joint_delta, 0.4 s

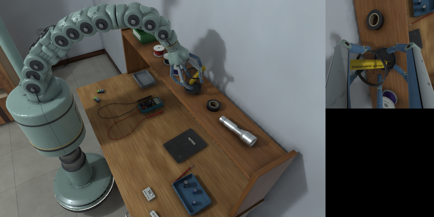R joints 24 17 4 8 -4 22 -144, 660 -351 1184, 42 -23 -88, -32 86 -39, 80, tips 0 -47 191, 39 -13 190, 27 38 191, -26 36 191, -46 -15 191. Torso joints 221. Camera 140 -1009 1861, 33 61 -72, 88 -48 0

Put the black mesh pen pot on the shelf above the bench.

R502495501514495484510485t500507499i490508498m486486497r514486496l516510497
